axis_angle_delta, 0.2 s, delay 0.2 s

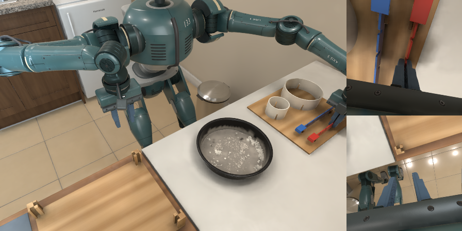R 338 -289 167, 0 1 -100, 0 -100 -1, 34. L 609 420 29, -1 0 -100, 100 7 -1, 3. Base. Camera 827 -412 663, -61 36 -70, 50 86 1

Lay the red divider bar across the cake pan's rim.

right position: 0.0 0.0 0.0
left position: 0.1 0.0 1.1; rotation: -0.19 -0.90 0.40 0.2; gripper: 0.0
base: 0.0 0.0 0.0
